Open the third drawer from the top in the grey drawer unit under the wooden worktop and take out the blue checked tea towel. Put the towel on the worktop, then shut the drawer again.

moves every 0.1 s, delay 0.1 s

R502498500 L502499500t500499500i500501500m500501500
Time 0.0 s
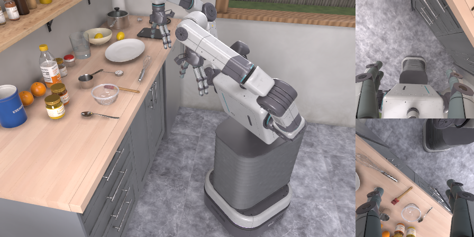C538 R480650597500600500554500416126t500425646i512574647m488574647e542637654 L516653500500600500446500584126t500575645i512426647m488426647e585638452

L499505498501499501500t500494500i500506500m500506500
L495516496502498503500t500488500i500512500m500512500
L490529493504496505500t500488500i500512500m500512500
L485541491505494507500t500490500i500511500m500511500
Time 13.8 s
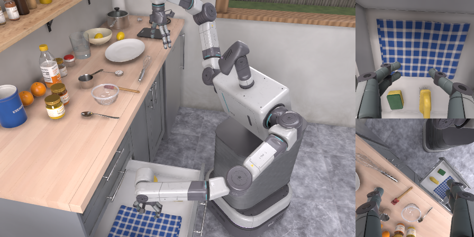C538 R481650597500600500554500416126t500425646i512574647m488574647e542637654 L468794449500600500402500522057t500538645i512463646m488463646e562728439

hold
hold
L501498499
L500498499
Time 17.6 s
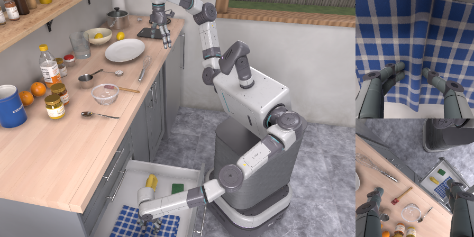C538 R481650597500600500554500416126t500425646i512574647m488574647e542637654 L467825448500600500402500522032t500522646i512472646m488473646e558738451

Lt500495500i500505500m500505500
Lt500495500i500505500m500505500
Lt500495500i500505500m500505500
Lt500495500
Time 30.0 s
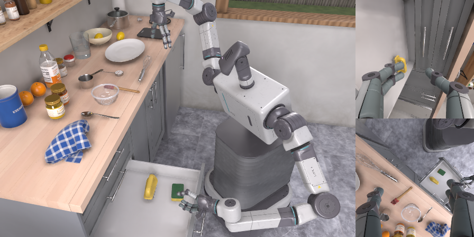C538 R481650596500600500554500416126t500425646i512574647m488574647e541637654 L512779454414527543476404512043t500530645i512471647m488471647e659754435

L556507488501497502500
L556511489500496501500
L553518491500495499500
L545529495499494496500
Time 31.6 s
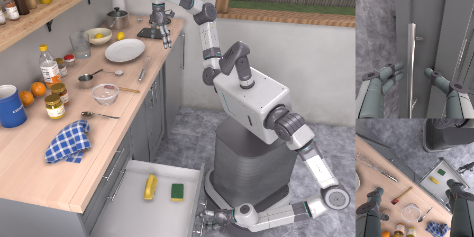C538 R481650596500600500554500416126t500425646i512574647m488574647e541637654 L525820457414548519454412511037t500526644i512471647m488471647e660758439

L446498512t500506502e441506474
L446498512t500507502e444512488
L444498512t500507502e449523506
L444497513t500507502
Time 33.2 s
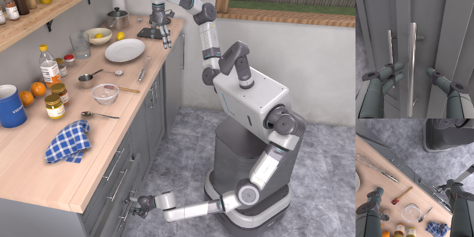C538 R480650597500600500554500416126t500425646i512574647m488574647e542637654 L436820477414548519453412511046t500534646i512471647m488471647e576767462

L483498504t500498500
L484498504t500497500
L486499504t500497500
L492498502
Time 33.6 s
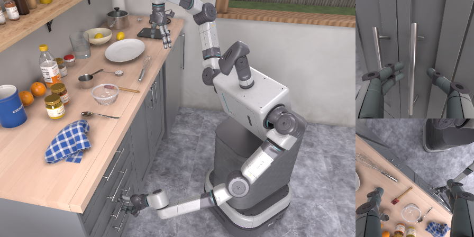C538 R480650597500600500554500416126t500425646i512574647m488574647e542637654 L428820478414548519453412511042t500530645i512471647m488471647e568764469

L496498502500500500500
hold
Lt500506502
L499498501t500508502m500499500
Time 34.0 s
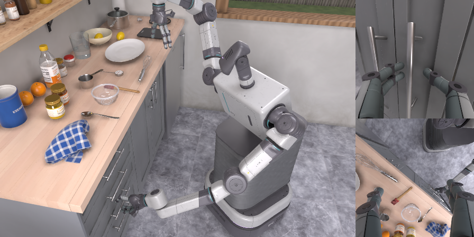C538 R481650597500600500554500416126t500425646i512574647m488574647e541637654 L428820478414547519454412511037t500525644i512471647m488471647e568764471

L506493499t500516502i500494500m500493500
L516488497t500524502i500488500m500488500
L531480493t500531500i500483500m500483500
L545477491t500524498i500481500m500481500
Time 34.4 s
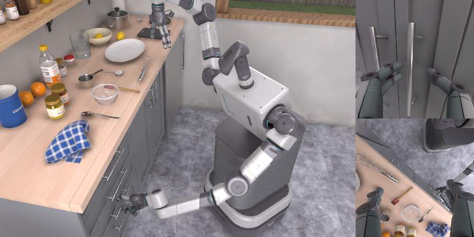C538 R480650597500600500554500416126t500425646i512574647m488574647e542637654 L431817478414548519454412511061t500542646i512464647m488464647e575765459

L551476491t500515499i500481500m500481500
L551475492t500505500
L543479493t500500501
L532484495
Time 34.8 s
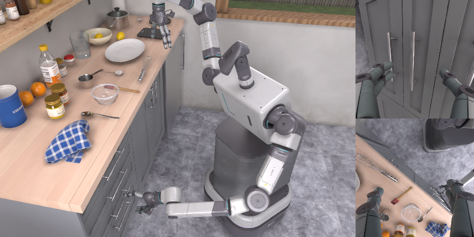C538 R481650597500600500554500416126t500425646i512574647m488574647e542637654 L451808473414548518454412511099t500561645i512444647m488444647e595767444

L519490497t500499500
hold
L503498500
Lm500499500
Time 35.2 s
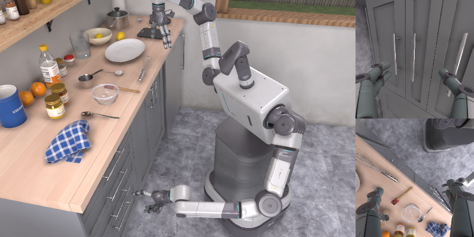C538 R480650597500600500554500416126t500425646i512574647m488574647e542637654 L457805472414548519453412511099t500559645i512442647m488443647e599767441

hold
hold
hold
hold
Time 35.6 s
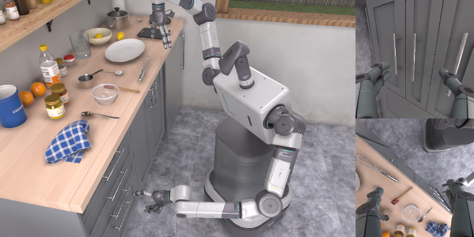C538 R480650597500600500554500416126t500425646i512574647m488574647e542637654 L457805472414548519453412511099t500559645i512442647m488442647e599767441

hold
hold
hold
hold
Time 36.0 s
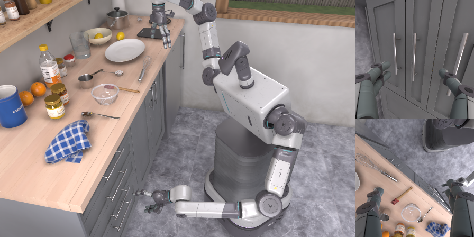C538 R480650597500600500554500416126t500425646i512574647m488574647e542637654 L457805472414548519453412511099t500559645i512442647m488442647e599767441

done
